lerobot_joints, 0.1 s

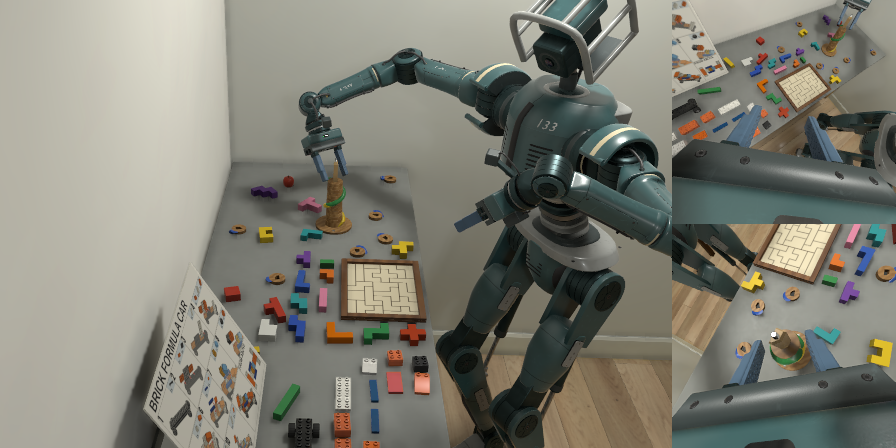R joints 91 78 -111 72 -48 85 -115, 387 -458 163, -11 60 -79, 98 18 0, 57. L joints 83 77 -60 114 -59 73 -31, 419 234 394, 24 -66 -71, -94 -34 0, 62. Torso joints 434. Base. Camera 1231 1304 1135, -38 -78 -50, -91 42 3
{"right_j1.pos": 90.6, "right_j2.pos": 78.4, "right_j3.pos": -110.7, "right_j4.pos": 72.3, "right_j5.pos": -47.5, "right_j6.pos": 85.5, "right_j7.pos": -115.4, "right_grip.pos": 52, "left_j1.pos": 82.8, "left_j2.pos": 77.0, "left_j3.pos": -59.9, "left_j4.pos": 113.7, "left_j5.pos": -58.6, "left_j6.pos": 73.0, "left_j7.pos": -31.4, "left_grip.pos": 56, "t1.pos": 434.1, "forward.pos": 0.0, "left.pos": 0.0, "turn_left.pos": 0.0}

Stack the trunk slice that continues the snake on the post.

{"right_j1.pos": 94.6, "right_j2.pos": 83.9, "right_j3.pos": -107.9, "right_j4.pos": 79.5, "right_j5.pos": -49.3, "right_j6.pos": 84.7, "right_j7.pos": -104.3, "right_grip.pos": 52, "left_j1.pos": 82.8, "left_j2.pos": 77.1, "left_j3.pos": -59.9, "left_j4.pos": 113.7, "left_j5.pos": -58.6, "left_j6.pos": 73.0, "left_j7.pos": -31.5, "left_grip.pos": 56, "t1.pos": 434.3, "forward.pos": 0.1, "left.pos": 0.2, "turn_left.pos": 0.0}
